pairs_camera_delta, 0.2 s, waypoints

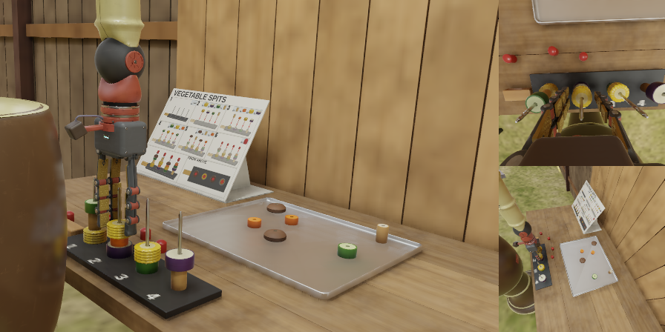R -231 95 885, -6 98 20, 72 18 -67, 55. Base. Camera 372, 5 -98 -21

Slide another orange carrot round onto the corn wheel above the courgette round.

position x=+2 y=-30 z=-6 | base forward=+0 left=+0 turn_left=+0.0
